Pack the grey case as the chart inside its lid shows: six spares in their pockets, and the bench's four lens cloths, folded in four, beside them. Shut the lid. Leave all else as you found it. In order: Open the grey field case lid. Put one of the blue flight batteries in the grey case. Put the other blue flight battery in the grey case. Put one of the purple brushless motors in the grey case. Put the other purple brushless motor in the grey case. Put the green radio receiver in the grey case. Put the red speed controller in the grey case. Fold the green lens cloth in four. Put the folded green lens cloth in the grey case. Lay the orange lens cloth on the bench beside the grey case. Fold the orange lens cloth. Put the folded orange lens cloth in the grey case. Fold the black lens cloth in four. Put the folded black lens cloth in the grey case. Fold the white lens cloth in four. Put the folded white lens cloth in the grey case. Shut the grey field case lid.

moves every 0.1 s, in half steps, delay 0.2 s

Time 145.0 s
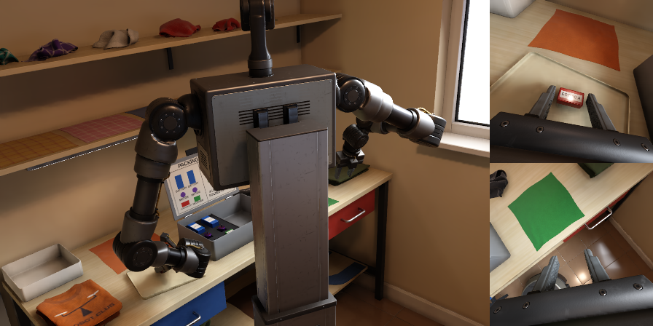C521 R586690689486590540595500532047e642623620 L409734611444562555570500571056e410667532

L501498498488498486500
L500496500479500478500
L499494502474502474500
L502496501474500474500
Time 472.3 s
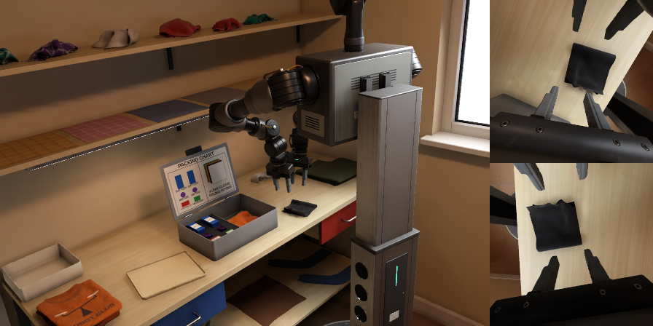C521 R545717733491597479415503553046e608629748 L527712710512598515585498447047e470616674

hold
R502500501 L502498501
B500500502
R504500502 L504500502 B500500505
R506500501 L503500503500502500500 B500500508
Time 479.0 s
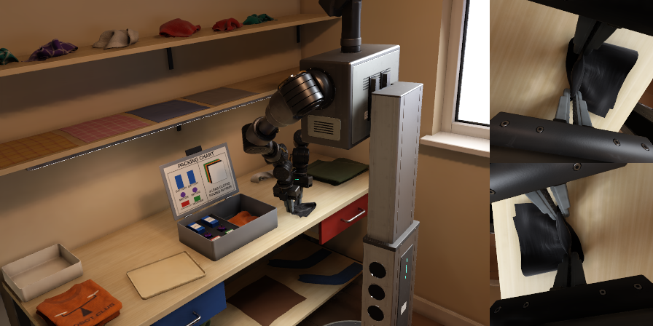C521 R543738727490597480415502553003e603640756 L533738710513598515585497447007e500633656

R519420486503504503500 L516418487502504505500
R523420482500506500500 L519420482501508503500
R521420481500508500500e517466527 L517420481500508500500
R518422479500510500500 L512424481498508499500
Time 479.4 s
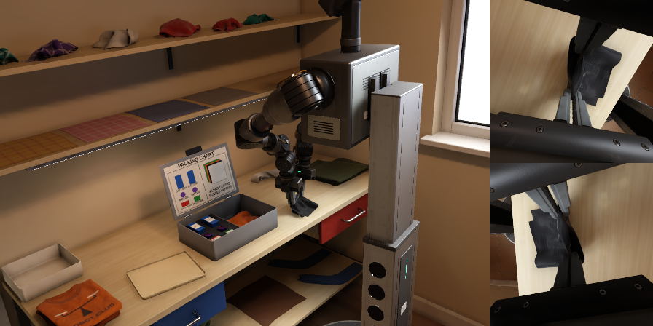C521 R547725725488598482416500555002e607637760 L536725708510598516584500446006e494628656

R508424475498510499500 L502426479498510499500
R497428472498512499500e472468519 L489428476500512500500
R479428463500512500500e440452522 L472430469500514500490
R472434460501512498500e422442519 L463436465498514499500
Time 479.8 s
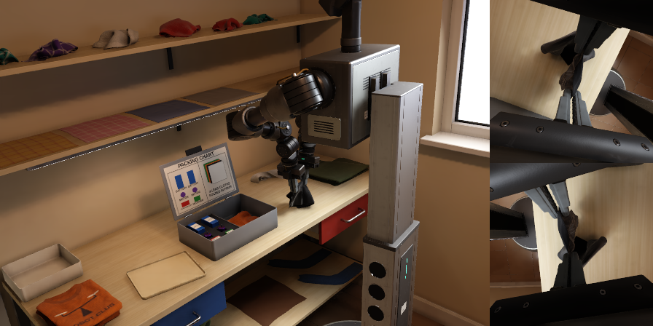C521 R550709720486597482420500560002e610631765 L538709704511598516580500440006e487620657

R478458471e443458511 L473460476
Re476482505 L489486489
hold
hold
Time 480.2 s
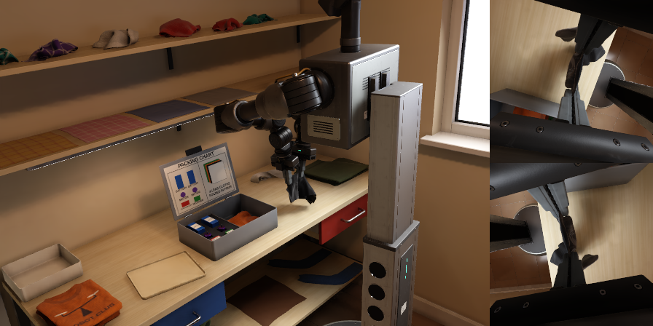C521 R545698713485598484425500566002e597621768 L532698698513598515575500434002e477612654

hold
hold
hold
hold
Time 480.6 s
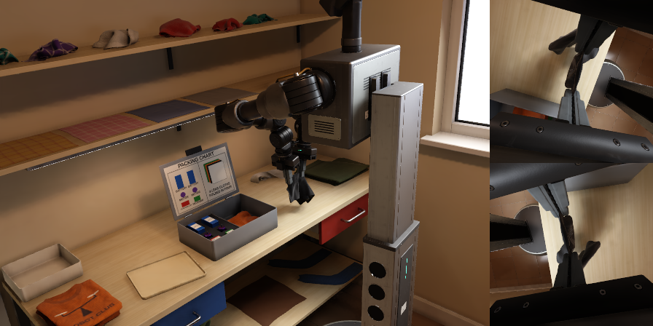C521 R546698714485597483424500566002e597621768 L532698699512598514575500434002e477611654

L502500501
hold
hold
hold
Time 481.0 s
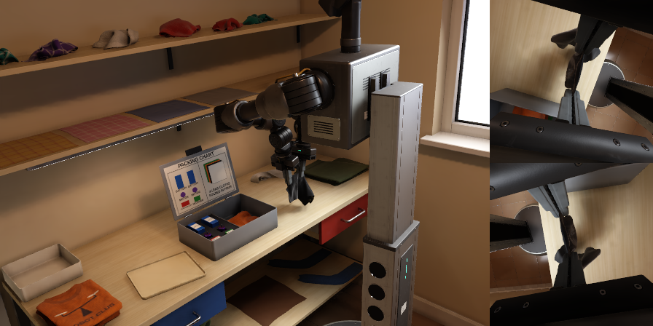C521 R545698713486598483424500565002e597621768 L532698698513598514575500434002e477612654

hold
L499500497
hold
hold
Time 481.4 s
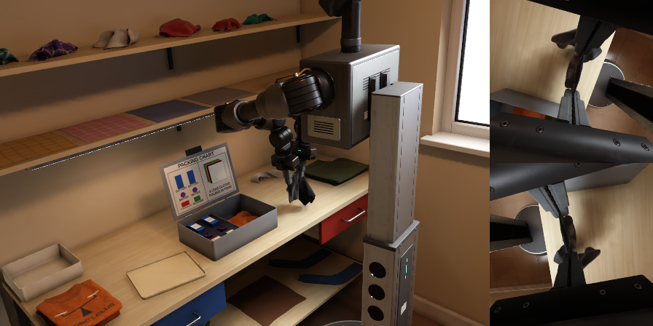C521 R545698713486598483424500565002e597621768 L532698698513598514575500434002e477612654

hold
hold
hold
hold
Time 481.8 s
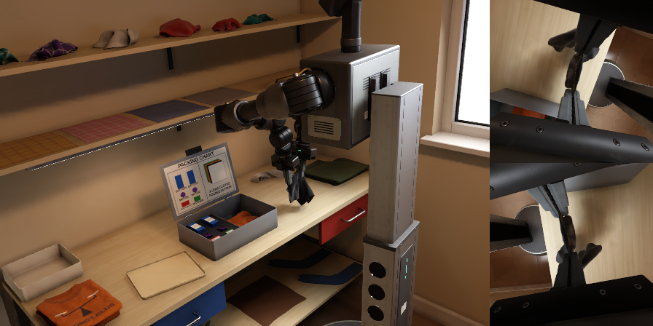C521 R545698713485597483424500565002e597621768 L532699698513598514575500434002e477612654

hold
hold
hold
hold
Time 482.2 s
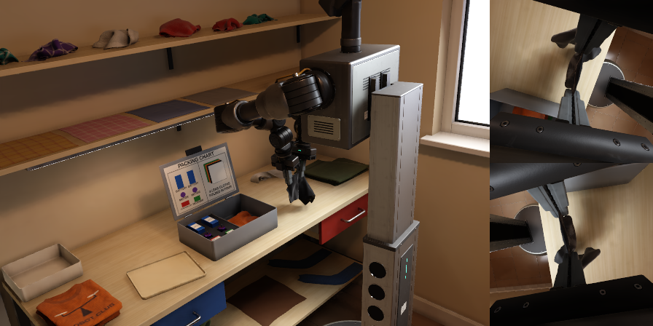C521 R545698713486598483424500565002e597621768 L532699698513598514575500434002e477612654

hold
hold
hold
hold
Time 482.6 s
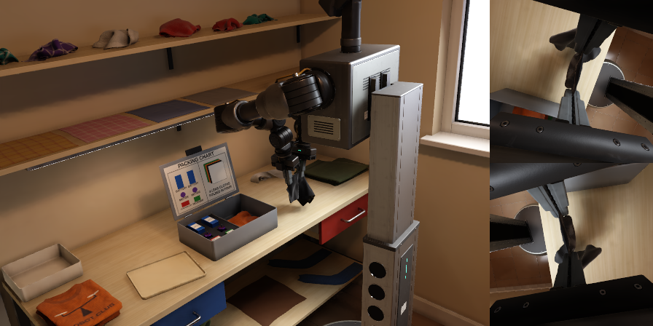C521 R545698713486598483424500565002e597621768 L532699698513598514575500434002e477612654

hold
hold
hold
hold
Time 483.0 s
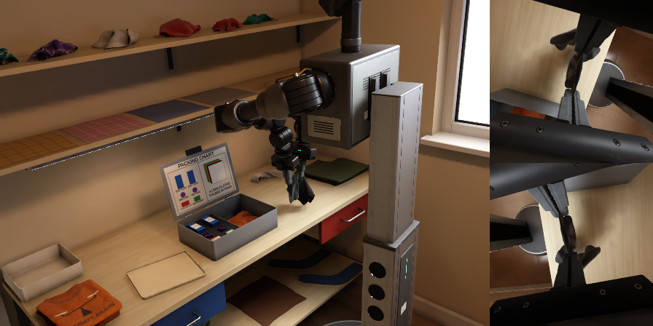C521 R545699713486598483424500565002e597621768 L532699698513598514575500434002e477612654

hold
hold
hold
hold
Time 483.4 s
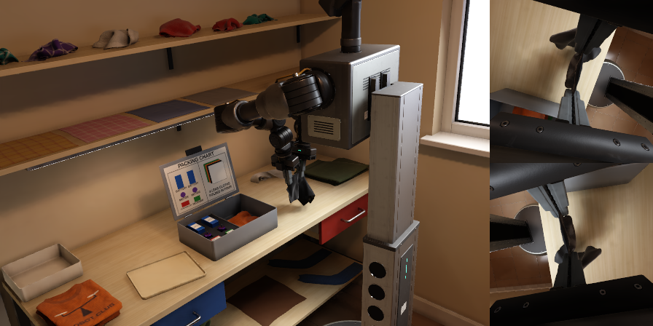C521 R545698713486598483424500565002e597621768 L532699698513598514575500434002e477612654

hold
hold
hold
hold
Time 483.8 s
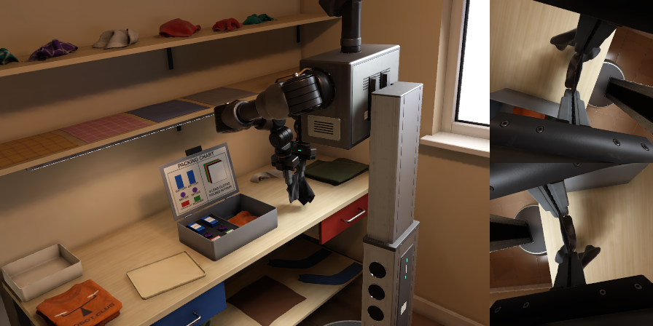C521 R545699713486598483424500565002e597621768 L532699698513598514575500434002e477612654

hold
hold
hold
hold
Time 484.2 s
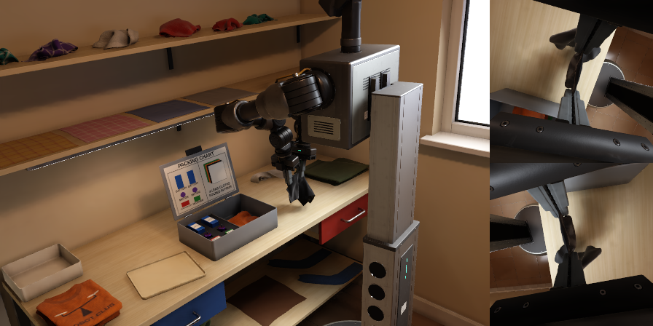C521 R545699713486598483424500565002e597621768 L532699698513598514575500434002e477612654

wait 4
R503462503500502500540e488460517 L498480499
R508430506500502500540e491442527 L496462498
R512432512499500502540e511454524 L497452497
R521458513494500504533e542476520 L499452497
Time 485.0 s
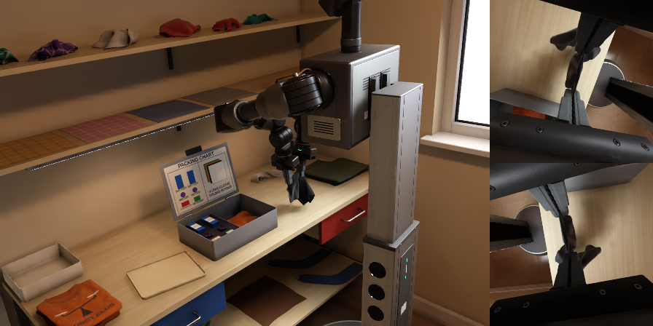C521 R545696714485597483425500566002e596618769 L532697698513598514576500434002e477611654

R532480527489502511500 L501452498499502502500
R544492539483504514500 L501452503e496454514
R554498547480504516500 L501454503497504503500e502440520
R552498546481502518500 L501454503494506504500e508440523
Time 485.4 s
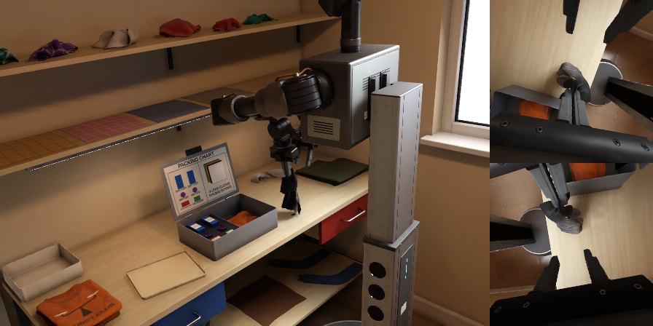C521 R549686717482596480425500567045e604611774 L531687697512598514575500434002e475604655

R541498537481502518500 L497454501494506504500e508436521
R524498525481504518500 L496454500494504504500e509434519
R513502516481504518500 L495454502496504505500e514440519
R508508512483502519500 L494454504496504505500e514446517
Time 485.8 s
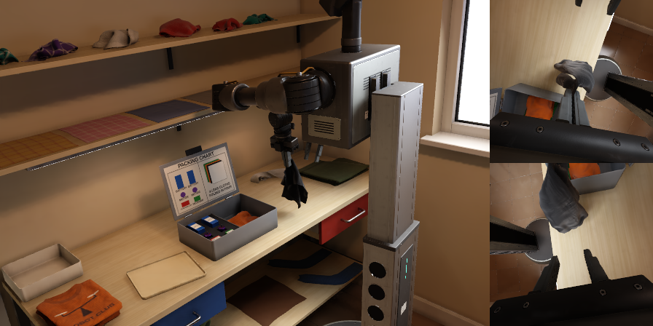C521 R560686726470590467427500568045e633608775 L531678698510599511573500432002e476592659

R507514509483502519500 L496454505494504504500e512442514
R507520509481502518500 L498454506494504504500e519438512
R505528509481502518500 L499456506496502505500e517442512
R503532508481502518500 L502454505496502505500e518454510
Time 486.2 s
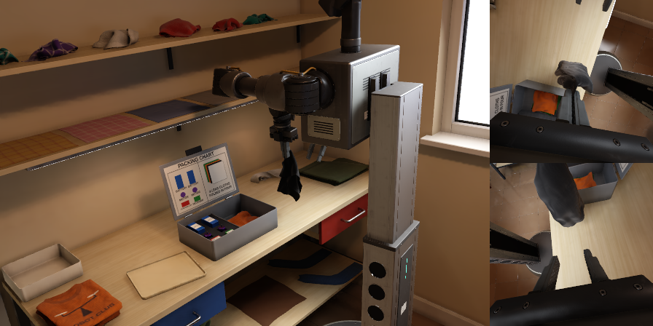C521 R562687729458580457428500569045e646607773 L530668699507599507571500430002e478579662

R502538505483502519500 L503454508496500505500e522444509
R501546503481502518500 L505458509497500503500e527444509
R500546504481502518500 L507454514497500503500e525442507
R500550504483502519500 L507456514496500505500
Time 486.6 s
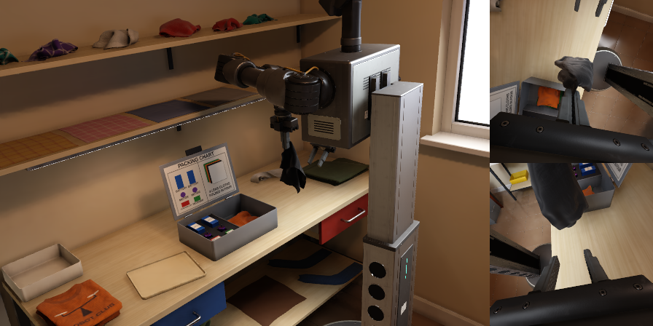C521 R563694731448568447429500570045e650610770 L531659700504600504570500429002e482568665

R499554502484502517500 L510458513496500505500
R497552501484502517500 L510458513497500503500
R498534499 L507474509
R498514499497500503500
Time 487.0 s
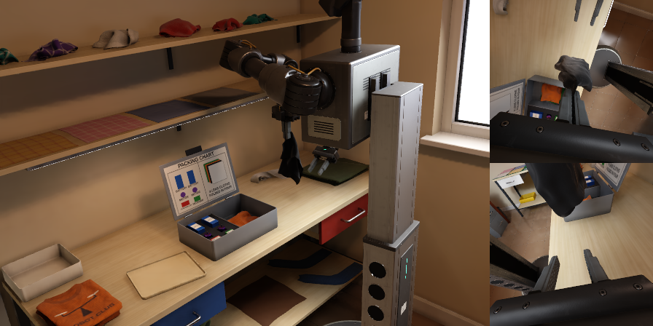C521 R563704732440553440430500571045e648619767 L532649703501600501570500429002e488558666

hold
hold
R500498500
hold
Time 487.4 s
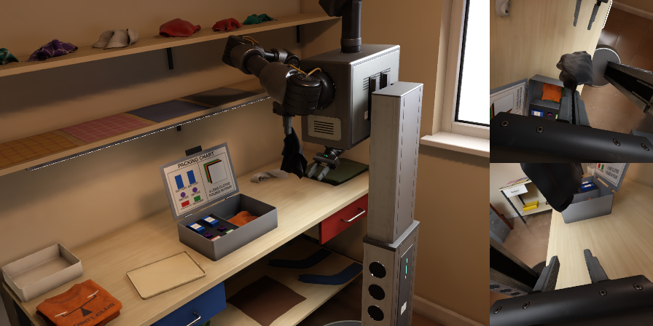C521 R562709732437547438430500571045e646624765 L533646704500600500570500429002e490555667

hold
R499500502
hold
hold
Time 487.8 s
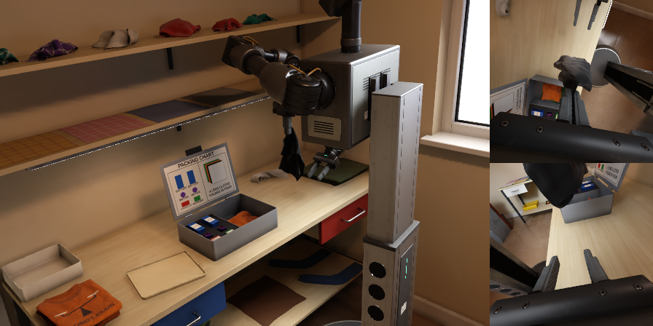C521 R562709732437547438430500571045e646624765 L533646704501600500570500429002e489556667

hold
hold
hold
hold
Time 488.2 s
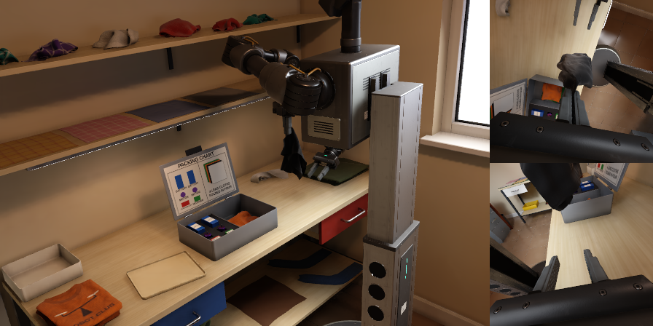C521 R562709732437547438430500571045e646624765 L533646704501600500570500429002e489556667

hold
hold
hold
hold
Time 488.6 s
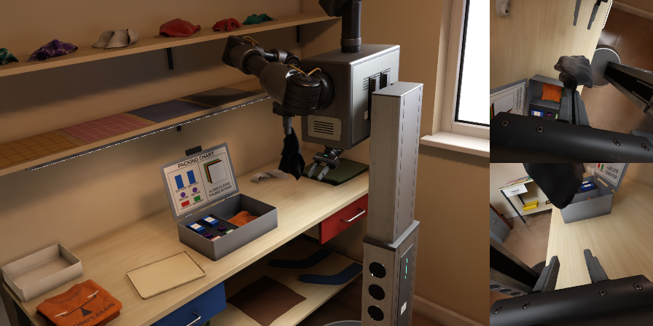C521 R562709732437547438430500571045e646624765 L533646704501600500570500429002e489556667

hold
hold
hold
hold
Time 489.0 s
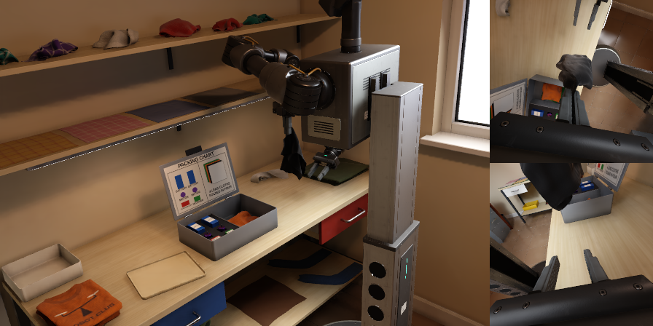C521 R562709732437547438430500571045e646624765 L533646704501600500570500429002e489556667

hold
hold
hold
hold
